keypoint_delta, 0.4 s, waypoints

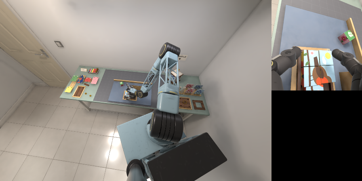R -115 1038 626, -68 62 39, 22 -34 91, 68, tips 0 -47 176, 30 114 166, 0 45 178, -30 115 164. Base. Head -22 57. Camera 1151, 0 84 54, 100 0 0

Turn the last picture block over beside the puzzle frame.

R445471504537531544611518546t500491500i500509491m500509500r500509493 B500500500
